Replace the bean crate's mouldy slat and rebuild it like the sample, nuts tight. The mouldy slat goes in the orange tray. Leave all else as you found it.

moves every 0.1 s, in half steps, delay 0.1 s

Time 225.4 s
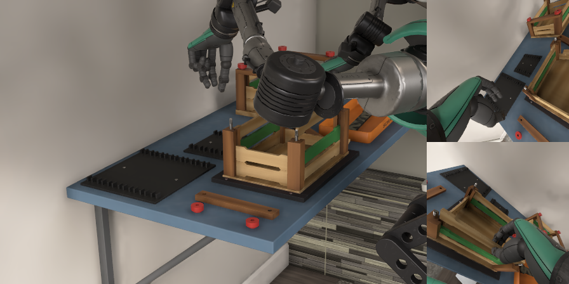C520 R556623648500600503418498557002t514537624i523554625m506555625r490539558l478542551e610561711 L494599618499600500554500416026t515474624i524432625m506433626r491460566l479461560e523574518

R503500500
R504502498
R503506500500500503500
R501508498
R500506500
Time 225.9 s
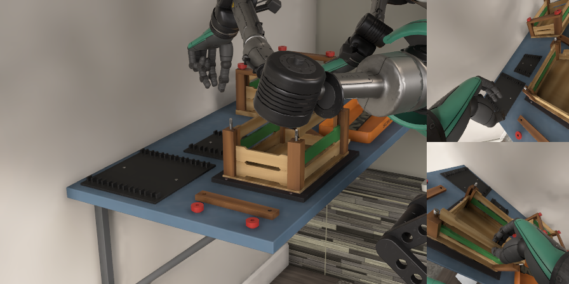C520 R557624648499600503417497556002t514537624i523554625m506555625r490539558l478542551e610561711 L494599618499600500554500416026t515474624i524432625m506433626r491460566l479461560e523574518

R499504502
R499506502
R500510500
hold
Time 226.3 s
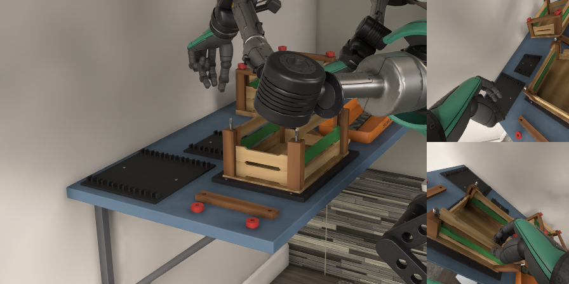C520 R556626648499600503417497556002t514537624i523554625m506555625r490539558l478542551e609562711 L494599618499600500554500416026t515474624i524432625m506433626r491460566l479461560e523574518

R500502500
hold
hold
R500512500
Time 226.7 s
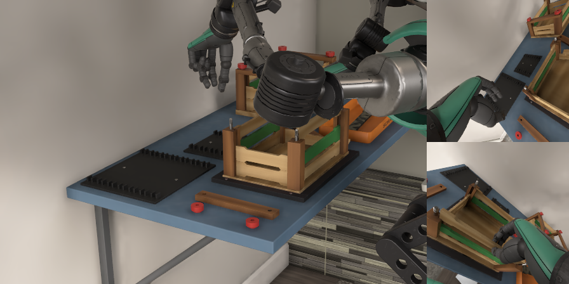C520 R556626648499600503417497556002t514537624i523554625m506555625r490539558l478542551e609563711 L494599618499600500554500416026t515474624i524432625m506433626r491460566l479461560e523574518

R500524500500498497500e496504499
R500530500
R500528500
R501524498498500499500
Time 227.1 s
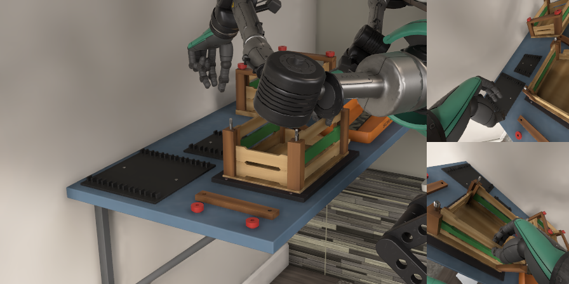C520 R556631648500600503417498556002t514537624i523554625m506555625r490539558l478542551e608564711 L494599618499600500554500416026t515474624i524432625m506433626r491460566l479461560e523574518

R501516498
R500508500
hold
hold
R500500500t500508497i499496498m500496498
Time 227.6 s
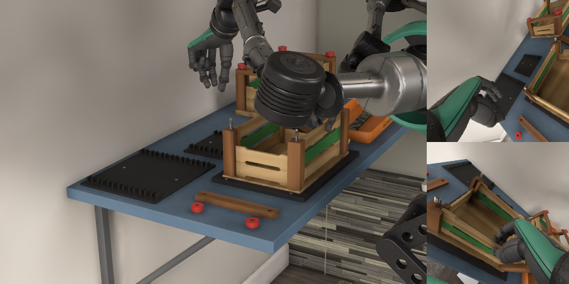C520 R556634648501600503417499556002t514537624i523554625m506555625r490539558l478542551e607566711 L494599618499600500554500416026t515474624i524432625m506433626r491460566l479461560e523574518

R500498500t500499500i500499500m500499500
Ri500501500m500501500 L500500500
Rt500499500i500502500m500502500
Rt500499500i500503500m500503500
R503496500t500498500i500503500m500503500
R502480501t501492500i500509501m500509500r500500503l500499503
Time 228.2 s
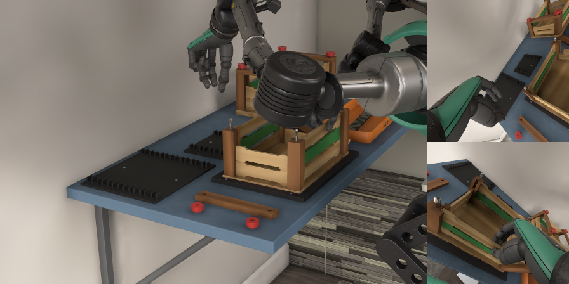C520 R556634648501600502417499556007t514535625i523556625m506557625r490539558l478542551e607566711 L494599618499600500554500416026t515474624i524432625m506433626r491460566l479461560e523574518

R497462503500498500500t501488500i500514501m500513500
R482456513500486500500t501484499i500518500m500517500r500502506l501498506
R467462525500470500500t500488500r500501505l500499503
R461478538497456500500t500493500m500507500l500500503e572504535
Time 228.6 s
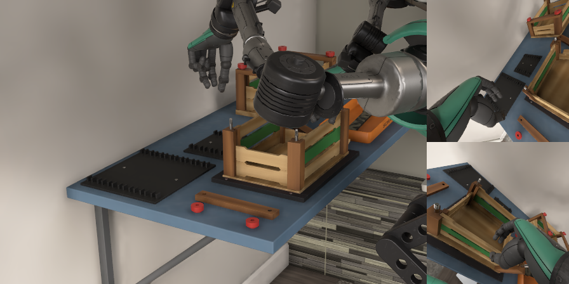C520 R555628649501600503415499552032t515523625i523570626m506570625r490539561l478541554e611564712 L494599618499600500554500416026t515474624i524432625m506433626r491460566l479461560e523574518

R466492545496450502500l500500502e582512535
R480498548496448502500r500501501e588524535
R494500546496446502500l501499502e591530530
R505502545496446502500e592526523
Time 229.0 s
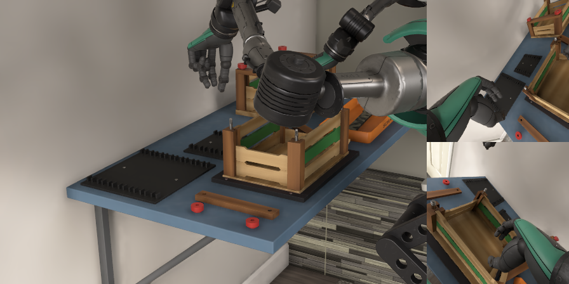C520 R548625658500600502402500521046t515516625i523577625m506577625r490540565l478540558e626566719 L494599618499600500554500416026t515474624i524432625m506433626r491460566l479461560e523574518

R509498546497446503500e586524515
R515500545499446502500e576522510
R516500547497446500500
R516496547497446503500
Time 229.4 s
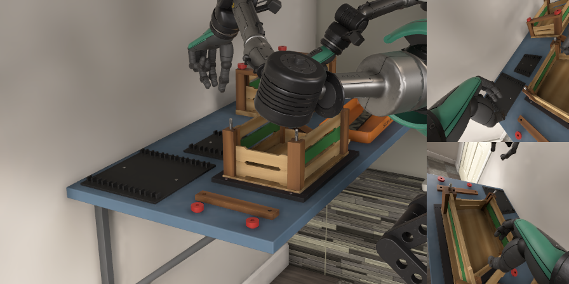C520 R550625668499600500402499482046t515516625i523577625m506577625r490540566l479539559e644571722 L494600618500600500554500416026t515474624i524432625m506433626r491460566l479461560e523574518

R519498546497444503500
R519500546499444502500
R519500546497446500500
R518500545497446500500
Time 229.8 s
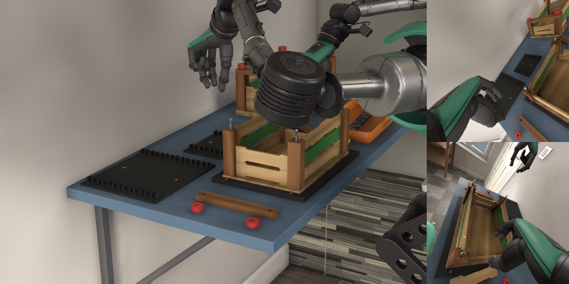C520 R554625678498600498416498446046t515516625i523577625m506577625r490540566l479539559e653575722 L494599618499600500554500416026t515474624i524432625m506433626r491460566l479461560e523574518

R518500545497444503500
R518512545497444503500
R517530542499448502500e480508502
R512562530500464500500e480512502
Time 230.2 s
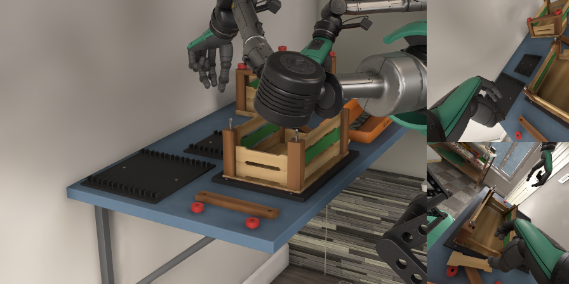C520 R558626687498600496443495418046t515516625i523577625m506577625r490540566l479539559e652578722 L494599618499600500554500416026t515474624i524432625m506433626r491460566l479461560e523574518

R507584516500480500500e483518502
R505580507
R500556503500498500500
R500530500
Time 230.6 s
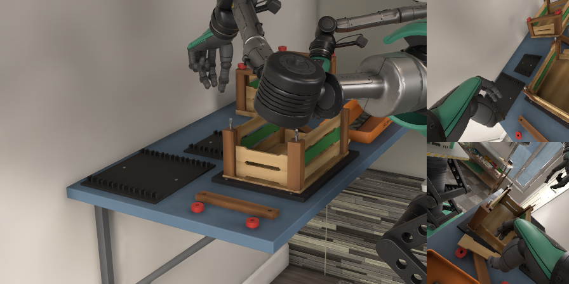C520 R560641692500600495459495409046t515516625i523577625m506577625r490540566l479539559e649582723 L494599618500600500555500416026t515474624i524432625m506433626r491460566l479461560e523574518

hold
hold
hold
R508508496t500504500i500496500m500496500
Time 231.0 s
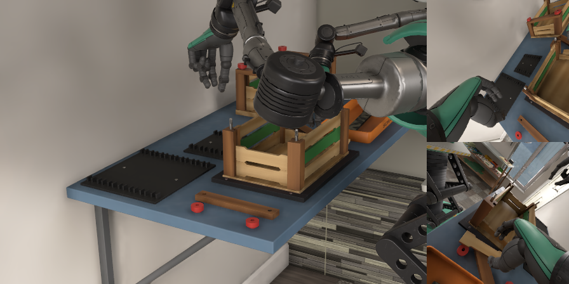C520 R560645692500600495459495409046t515516625i523577625m506577625r490540566l479539559e648583723 L494599618499600500554500416026t515474624i524432625m506433626r491460566l479461560e523574518

R518518491503500500500t501505499i500499500m500498499
R523524488t500502500m500498500
R523524488503500500500t500502500i500500501m500499500
R523524488t500507499i500496500m500496500r500500499l500500499
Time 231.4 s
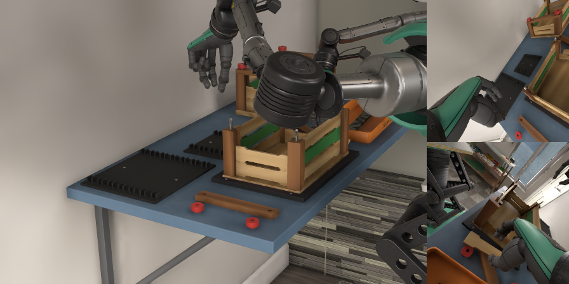C520 R563648690500600496459496409040t515520624i523576625m506574625r490540566l479539559e651583723 L494599618500600500554500416026t515474624i524432625m506433626r491460566l479461560e523574518

R522524489503498500500t500500499i501500500m501500500r499500500l500500501
R516526493t500499500i500498500m500500501
R512526494m500501500r500500501l500500501
R505522497
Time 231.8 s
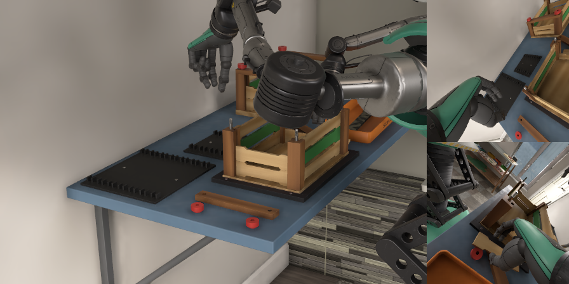C520 R567653688500600498460498409037t515522624i524575625m507573625r490540566l479539559e654585722 L494599618499600500554500416026t515474624i524432625m506433626r491460566l479461560e523574518

R501516498
R500510500
hold
R498500499m500502501
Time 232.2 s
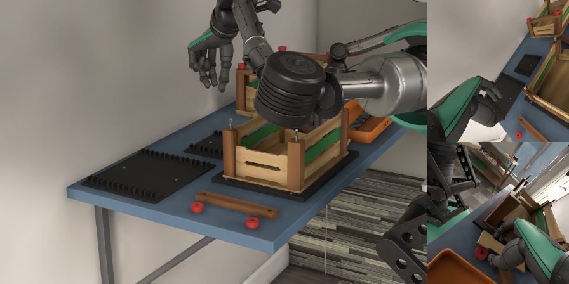C520 R567657688500600497460498409037t515520624i523573626m506572625r490540566l479539560e654586722 L494599618499600500554500416026t515474624i524432625m506433626r491460566l479461560e523574518

hold
Rt500503500i500497500m500499501
R500500500t500508500i500491500m500493500
R500500503t500502500i500499500m500499500
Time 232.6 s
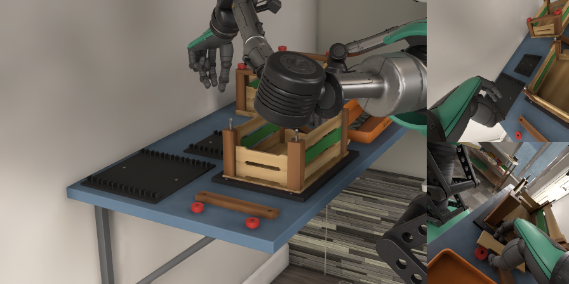C520 R567657688500600497460497409036t515521624i523572626m506572625r490540566l479539560e654586722 L494599618499600500554500416026t515474624i524432625m506433626r491460566l479461560e523574518

Rt500506499i500497499m500497499r500500498l500500499
Rt501510498i500495499m500495499r500500497l500500497
Rt501512498i500493499m500493499l501500497
Rr500500497
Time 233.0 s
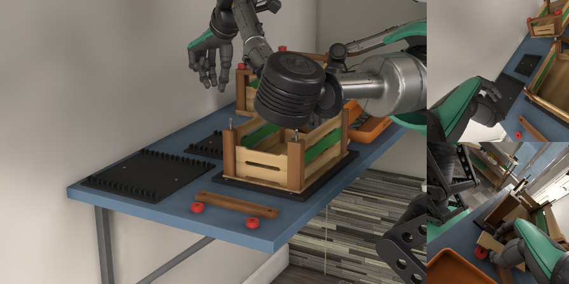C520 R567657688500600498460498409025t515527624i524567625m506568625r490540565l478539559e654586722 L494599618499600500555500416026t515474624i524432625m506433626r491460566l479461560e523574518

Rt501510498i499494499r500500497l501501498
Rm499495498l501500498
Rr500500497l500500498
R500498500r500500497l500500498
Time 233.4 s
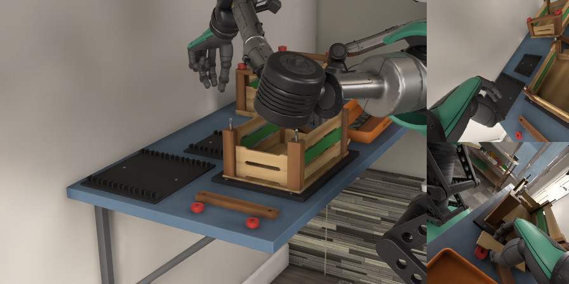C520 R567657688500600498460498409024t515528624i524566626m506567625r490540561l479540555e654586722 L494599618499600500554500416026t515474624i524432625m506433626r491460566l479461560e523574518

R500496500
R500494500r500501497l500501498
R500490500
R501486498
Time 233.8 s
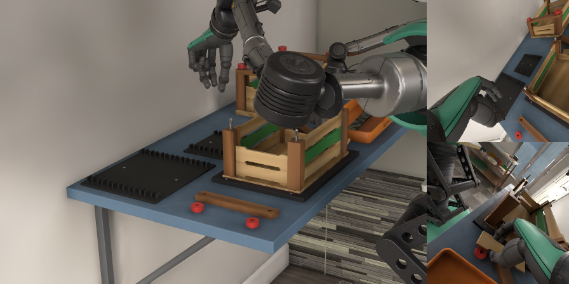C520 R567656688500600498460498409024t515528624i524566626m506566625r491540559l479540553e654586722 L494599618499600500554500416026t515474624i524432625m506433626r491460566l479461560e523574518

Rr499501499l500501499
hold
hold
Rr500501499l500501499
hold
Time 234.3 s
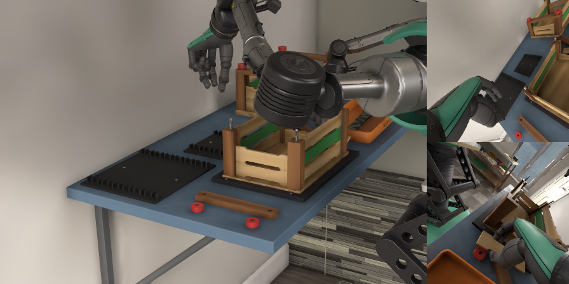C520 R567655688500600498460498409024t515528624i524566626m506566625r490542557l478542551e654585722 L494599618499600500554500416026t515474624i524432625m506433626r491460566l479461560e523574518

R502490501 Lt500499500m500501500
R500476503 Lt500494499i500501500m500503499r500500499l500500499
R501458506e506482499 Lt500498500m500502500r499500500l501500500
R504440508 Lt500497499m500502499
R505424509 Lt500493499i500503500m500504499r500500499l500500498
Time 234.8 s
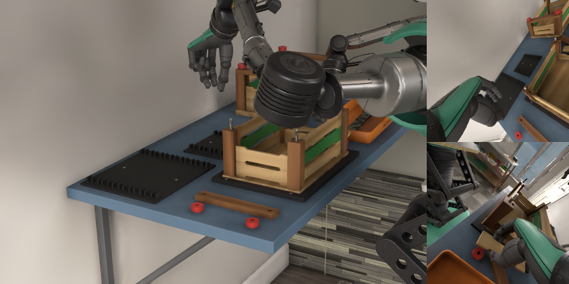C520 R568652688500600498460498409024t515528624i524566626m506566625r490542556l478542551e655584722 L494599618499600500554500416023t515471624i524433625m506434625r490460565l479461559e523574518

R505416509 Lt500501500i500499500m501500500r500500501l499500500
R504412511 Lt500496500i500502500m500502500r500500499l500500499
R504410511 Lt500505501i500500501m500498501r500500501l500500501
R500410510500504500500
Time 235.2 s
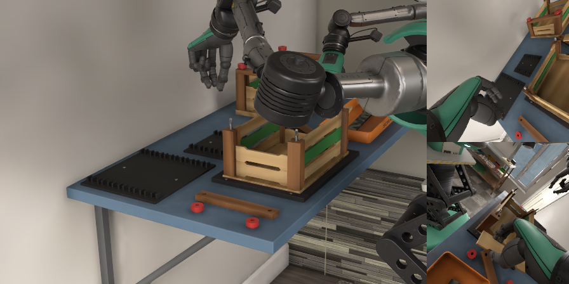C520 R569633691500600498459498409024t515528624i524566626m506566625r490542556l478542551e658580721 L494599618499600500554500416018t515468624i524434625m506436625r490460566l478461559e523574518

R490414512496510502500
R477430515492520507500t500511497r500501500 Lm500499500
R466450514488528511500 Li500500499
R459466513486532511500e506492499
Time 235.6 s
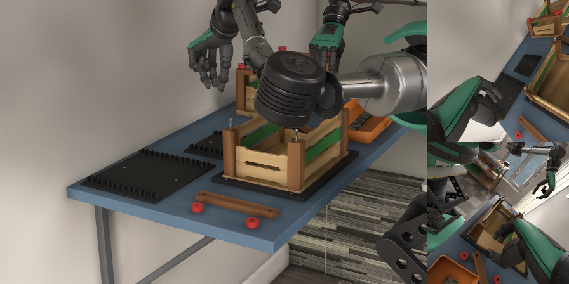C520 R567616693497600495453494412024t515528624i524566626m506566625r490542556l478542551e659577721 L494599618499600500554500416022t515472624i524435626m506435625r490460566l478461559e523574518

R454472512486532511500
R456474510487532513500
R457474509486534514500
R458478505487534516500
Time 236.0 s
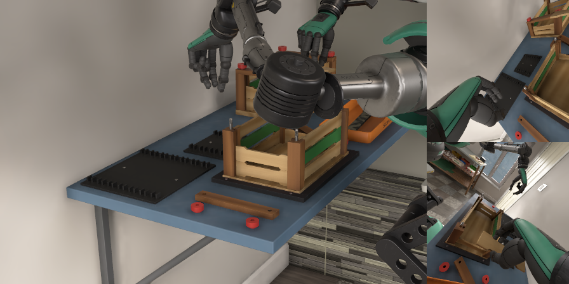C520 R557609696486598487435481426023t515528624i524566626m506567625r490543556l478542551e660576721 L494599618500600500555500416022t515472624i524435625m506435625r490460566l478461559e523574518

R456480500490534515500
R455482495492532517500
R454486486492532519500
R455490482495532522500
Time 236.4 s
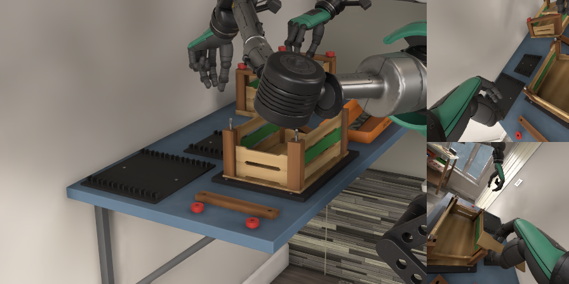C520 R547604696472595484422468446023t515528624i524566626m506567625r490543556l478542551e661577721 L494599618499600500554500416022t515472624i524435625m506435625r490460566l478461559e523574518

R455492476497532523500
R459492472498530522500
R463496470499526520500
R467498471501522521500
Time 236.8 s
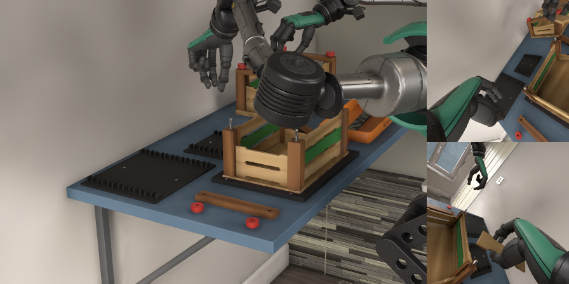C520 R537602692455589490418454465023t515528624i524566626m506567625r490543556l478542551e661577721 L494599618499600500554500416022t515472624i524435625m506435625r490460566l478461559e523574518

R469498472501522518500
R469498472502520517500
R469498472501520518500 L499498502
R463500470501524521500e452546505 L495490516497494497500
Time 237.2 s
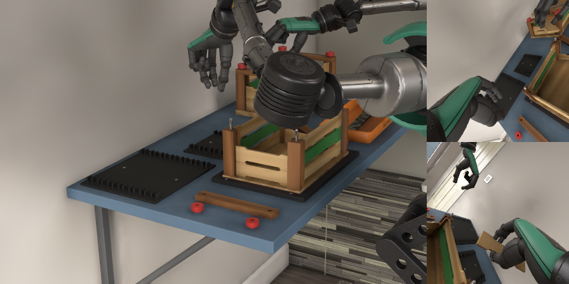C520 R529602686443582498421444477023t515528624i524566626m506567625r490543556l478542551e656577722 L494599618499600500554500416022t515472624i524435625m506435625r490460566l478461559e523574518

R457498468501528524500 L490480535495488493500
R452496467500530526500 L482468560492484491500
R452496464500530528500 L474458577489480488500
R450496463500530528500 L471452587487476487500
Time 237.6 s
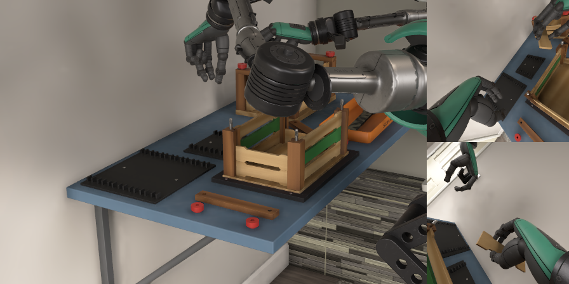C520 R520601679431572510427432491023t515528624i524566626m506567625r490543556l478542551e644587723 L492595625504600497560495420022t515472624i524435625m506435625r490460566l478461559e519571527

R452498464501530527500 L472450588487474487500
R453496462501530527500 L474452590486474489500e499450632
R453498460501530527500e401546456 L476452591486476489500e515448638
R453498460501528527500e403542448 L482454593488478490500
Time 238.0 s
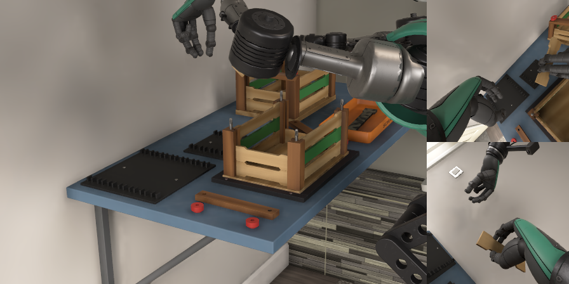C520 R510600672422558525442419506023t515528624i524566626m506567625r490543556l478542551e624598718 L486586643515598488572481433022t515472624i524435625m506435625r490460566l478461559e515561555

R452498461503528525500e410538440 L490460595490480490500
R455500464501526524500e418534436 L509472594492484494500
R458498466502524522500 L527482594495488496500
R469500472501520518500 L544504582
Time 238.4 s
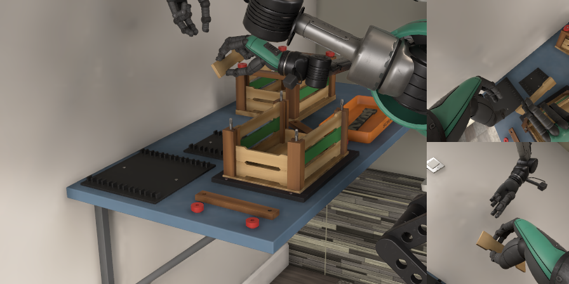C520 R501599666420545540457411514023t515528624i524566626m506567625r490543556l478542551e605606706 L484578660525596484578471445022t515472624i524435625m506435625r490460566l478461559e524553585

R478498480502514514500 L554522567
R489498488 L548536536
R494498495500502503500 L535540510
L517526495
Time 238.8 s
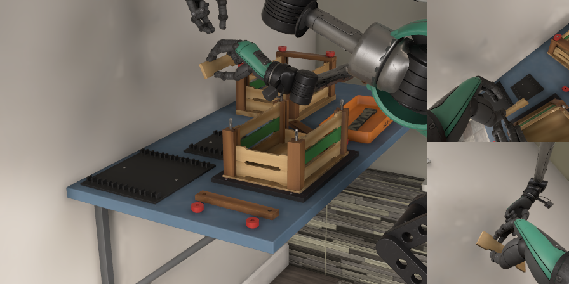C520 R495599661421534550471406518023t515528624i524566626m506567625r490543556l478542551e597610697 L495581677526595483580469449022t515472624i524435625m506435625r490460566l478461559e531555597

R500500500
hold
L502500501
hold
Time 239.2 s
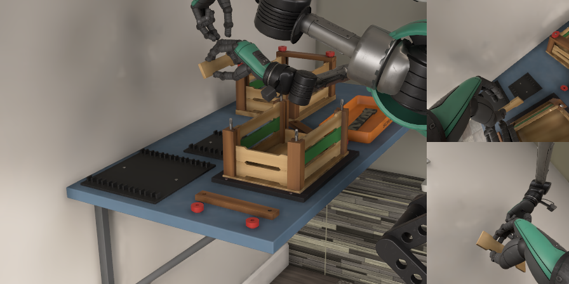C520 R494599661421534550471406519023t515528624i524566626m506567625r490543556l478542551e596610697 L497584676526595484580469449022t515472624i524435625m506435625r490460566l478461559e528556594

L498512499501500498500
L495528496501498496500
L499540494
L508542493e482512478
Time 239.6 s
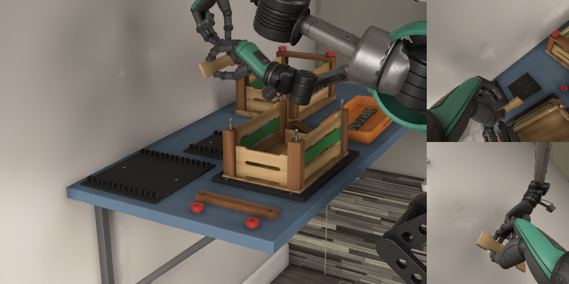C520 R494599661421534550471406519023t515528624i524566626m506567625r490543556l478542551e596610697 L497587676527595484580468449022t515472624i524435625m506435625r490460566l478461559e527558593

L511534493
L509526495
L507514498
hold
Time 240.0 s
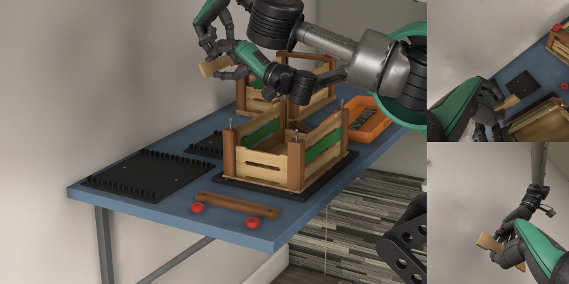C520 R494599661421534550471406519023t515528624i524566626m506567625r490543556l478542551e596610697 L498595675528595484580468449022t515472624i524435625m506435625r490460566l478461559e523560589

L501500498
hold
hold
Ri499494498m501496499
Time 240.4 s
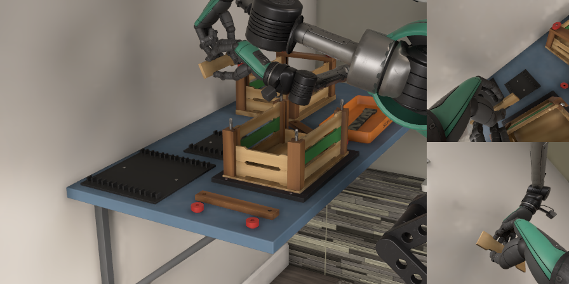C520 R494599661421534550471406519023t515528624i524566626m506567625r490543556l478542551e596610697 L499596675528595484580468449022t515472624i524435625m506435625r490460566l478461559e523561589

hold
Lt500495500i500504500m500505500
L504504498502500501500
L505506497t500495500m500505500
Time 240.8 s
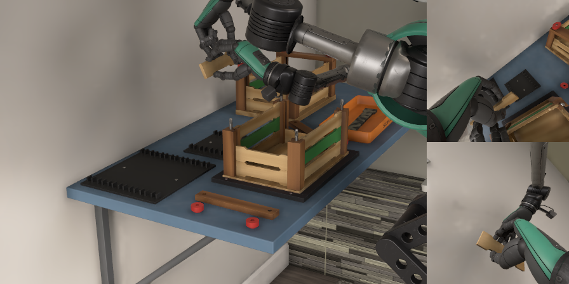C520 R494599661421534550471406519023t514528624i523566625m507567625r490543556l478542551e596610697 L499596675528595484580468449021t515471624i524435625m506436625r490460566l478461559e523561589

Lt500496500i500504500m500505500
Lt500496500i500504500m500505500
Lt500496500i500504500m500505500
Lt500496500i500504500m500506500
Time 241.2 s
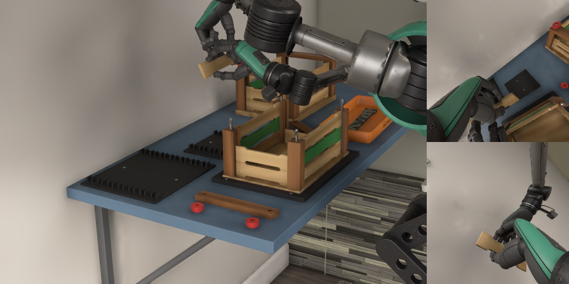C520 R494599661421534550471406519023t514528624i523566625m507567625r490543556l478542551e596610697 L499597674527595485580469449009t515465624i524440625m506442626r490460566l478461559e522561588

Rt502510498 Li500504500m500500499
Lt499500500i500504500m500500499
Li500505500
Lt500493498i499502499m500506499
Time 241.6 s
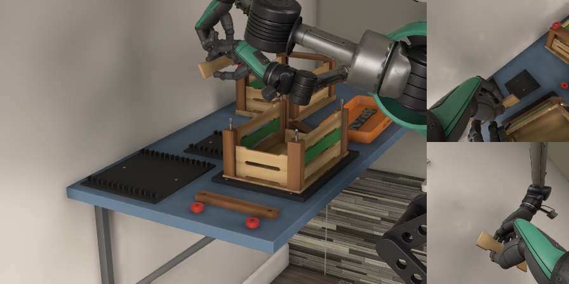C520 R494599661421534550471406519024t515528624i523566625m507567625r490543556l478542551e596610697 L499597674528595485580469449005t515464625i524444626m506443626r490460566l478461559e522561588

Lt502486495i499503498m500508497r500500497l501500498
Lt502480493i498505497m499509496
Lt502482494r500500497l501499497
Lt502484494i498507497m499509496r500500497l501499497
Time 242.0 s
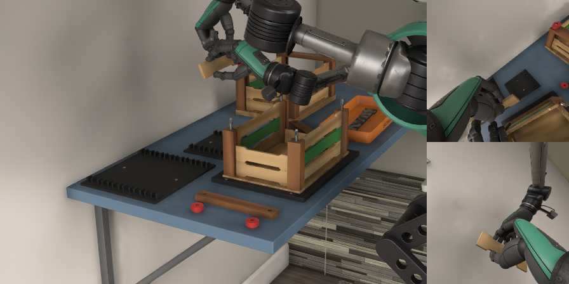C520 R494599661421534550471406519024t515528624i523566625m507566625r490543556l478542551e596610697 L499597674527595485580469449003t515462624i524445625m507445626r490460564l479461558e522561588

Rt501506498i500497499m500498499 Lr500500497
Rt500501500i500499500m500499500 Lr500500497l500500498
Rt500499500i500501500m500501500 Lr500500497l500500498
Rt500499500i500502500m500502500
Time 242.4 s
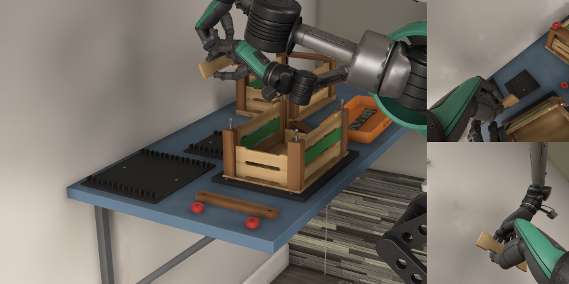C520 R494599661421534550471406519024t515527624i523566625m507567625r490543556l478542551e596610697 L499597674527595485580469449002t515462624i523445625m506445626r490460561l479460555e522561588

Rt500498500i500503500m500503500 Lr500499497l500499498
Rt500498500i500503500m500503500
Rt500492500i500508500m500507500r500499502l500499501
Rm499507500r500500504l501498505 Lr500499499l500499498
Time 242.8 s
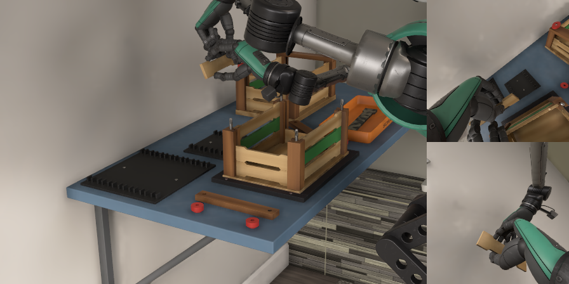C520 R494599661421534550471406519030t515525624i523569625m507570625r490543556l478542551e596610697 L499597674527595485580469449002t515462624i523445625m506445625r490459557l479459552e522561588

Rr500499504l501497505
Rr500498506l501498505
Rr500498505l500500503 Li499507498r499499499
Rr500500503l500500503
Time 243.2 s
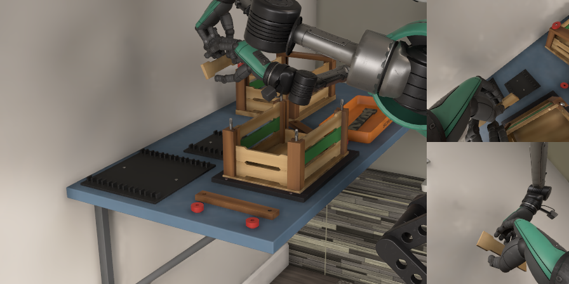C520 R494599661421534550471406519043t515518624i524576625m506576625r490542561l479539556e596610697 L499597674528595485580469449002t515462624i523445625m506445625r490458557l478458551e522561588

Rr500500502
Rr500500502
Rl500500501
hold
hold
